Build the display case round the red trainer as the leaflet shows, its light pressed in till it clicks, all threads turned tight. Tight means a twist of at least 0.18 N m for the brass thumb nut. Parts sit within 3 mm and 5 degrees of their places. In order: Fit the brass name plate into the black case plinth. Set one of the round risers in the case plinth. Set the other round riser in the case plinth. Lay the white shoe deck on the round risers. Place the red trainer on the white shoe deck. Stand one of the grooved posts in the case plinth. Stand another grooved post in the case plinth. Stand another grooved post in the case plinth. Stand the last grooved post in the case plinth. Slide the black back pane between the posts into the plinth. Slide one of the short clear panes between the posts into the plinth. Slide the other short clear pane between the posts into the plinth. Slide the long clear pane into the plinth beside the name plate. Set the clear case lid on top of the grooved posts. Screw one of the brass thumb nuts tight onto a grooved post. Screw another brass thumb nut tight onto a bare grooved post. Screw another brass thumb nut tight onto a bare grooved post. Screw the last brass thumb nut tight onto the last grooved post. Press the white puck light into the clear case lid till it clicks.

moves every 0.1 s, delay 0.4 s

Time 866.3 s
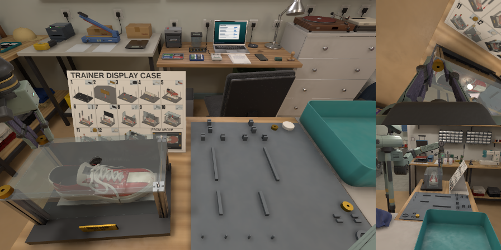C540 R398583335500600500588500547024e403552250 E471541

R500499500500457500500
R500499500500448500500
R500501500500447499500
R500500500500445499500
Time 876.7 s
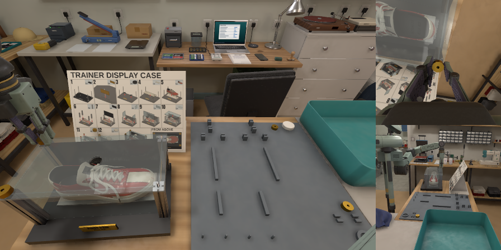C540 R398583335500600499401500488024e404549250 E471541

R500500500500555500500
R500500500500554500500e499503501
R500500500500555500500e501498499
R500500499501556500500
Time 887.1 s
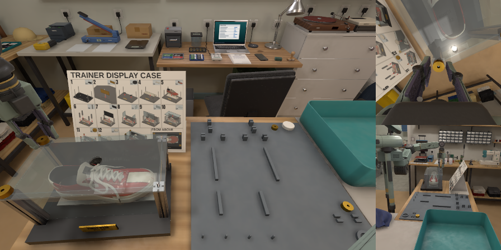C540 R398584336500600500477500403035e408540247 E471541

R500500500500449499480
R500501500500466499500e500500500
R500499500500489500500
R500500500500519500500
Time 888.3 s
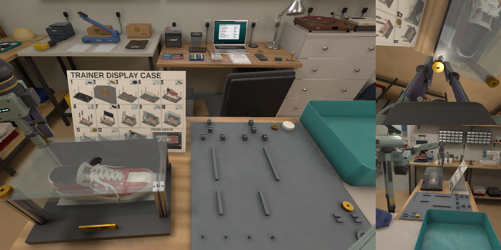C540 R398584335501600499528499404024e406544248 E471541

R500500501501556500500
R500500501501554499500e500500499
R500500501501554499500e501497498
R500500501501554499500
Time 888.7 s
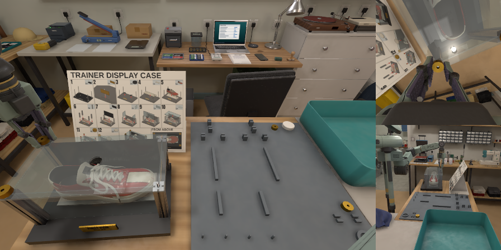C540 R398584335500600499453499412024e404548249 E471541

R500499501501555499500e500501499
R500499501501555499500e501498498
R500499500501554499500
R500499500501554499500e499502499
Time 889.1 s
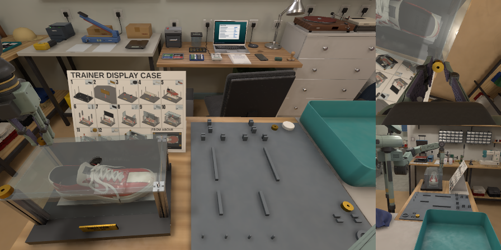C540 R398584335500600499404499472024e404548249 E471541

R501499500501554500500e500499499
R501499500500554500500
R500499500500552500500e500501500
R500499500500544500500e502494498
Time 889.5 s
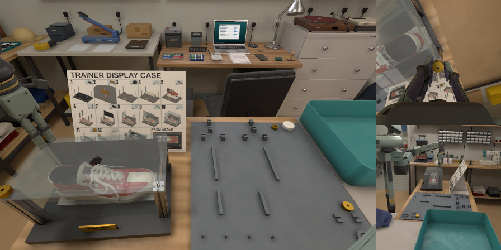C540 R397584335500600499413500549024e404549249 E471541

R500499500501531500500
R500499500501517500500
hold
hold
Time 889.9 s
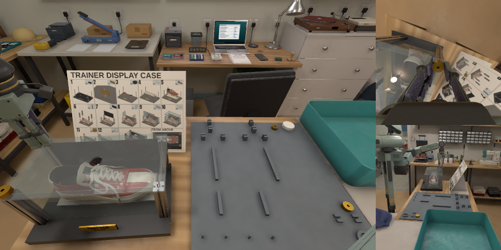C540 R398584336500600500481500598024e404548249 E471541

hold
R500499499500518500500
R500499499500532500500
R500499499500525500500
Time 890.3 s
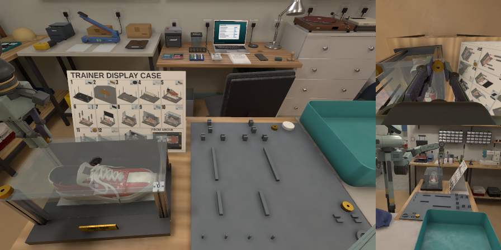C540 R398584336500600500502500600024e404549249 E471541

R500499499500510500500
hold
hold
R500499499500500500512
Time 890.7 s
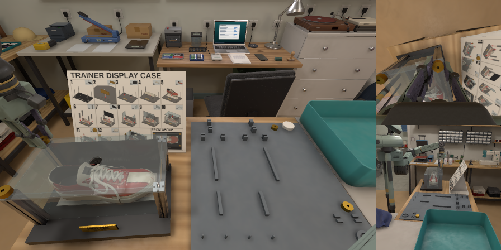C541 R398584336500600500525500597024e404550250 E471541

hold
hold
hold
R500499501
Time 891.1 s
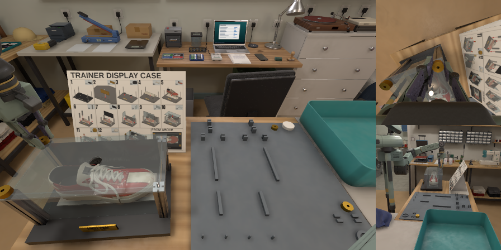C541 R398584336500600500533500594024e403551250 E471541

R500489501
R501476501
R504463502
R507454504500499500500
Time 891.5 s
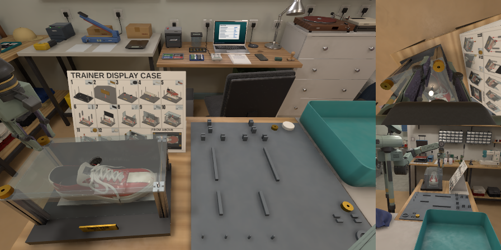C540 R398584335500600500533500594036e403551250 E471541

R515451510500496500500
R523456516500494500504
R533465522500493500500
R539475525500491500500
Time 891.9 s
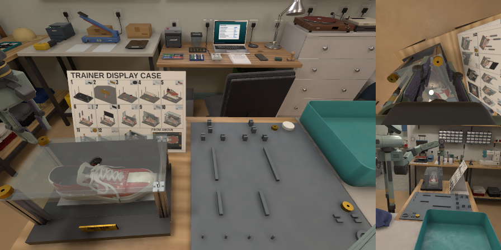C540 R399572336500600500533500594036e406543254 E471541

R544485529500489500500
R544494530499489500500
R546498531500489500500e518488529
R545500530500490500500
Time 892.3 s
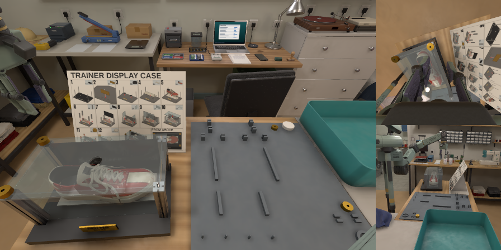C540 R407556342500600500526500597040e411536261 E471541

R545500529500490500500
R546501530500489500500
R541501528501490500500
R534500523501492500500
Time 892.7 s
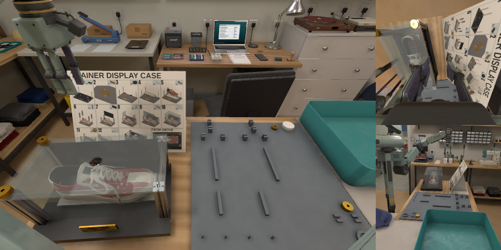C541 R429552356500600500508500600040e421529277 E471541

R523500515501495500500
R515500509500497500500
R506500504
hold
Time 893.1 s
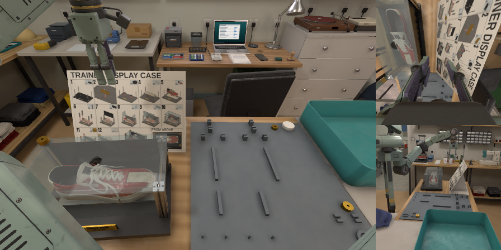C541 R445552367500600499495501600040e427527287 E471541

R500500500501500499500
hold
R500500500500500500500
B500500499
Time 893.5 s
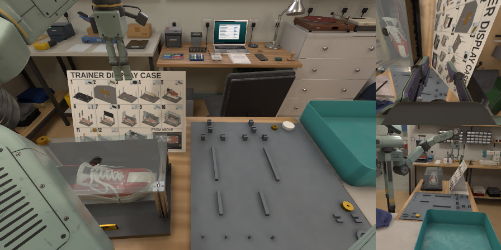C540 R452552372499600499489501599040e431527292 E471541

B500500492
B500500478
B500501462
B500501448
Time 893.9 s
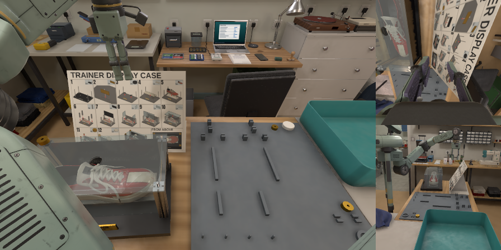C540 R452552372500600500489500599040e431527292 E471541

B500502439
B501502433
B501502431
B501501435
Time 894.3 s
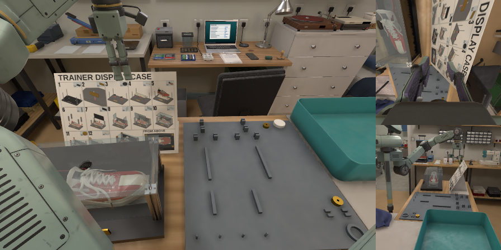C540 R452552372500600500489500599040e433527294 E471541

B500501441
B500501453
B500501466
B500500482
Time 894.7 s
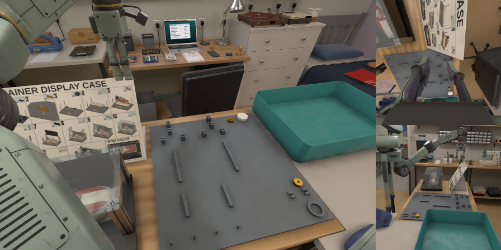C541 R452552372500600500489500599040e434527294 E471541

hold
hold
hold
hold
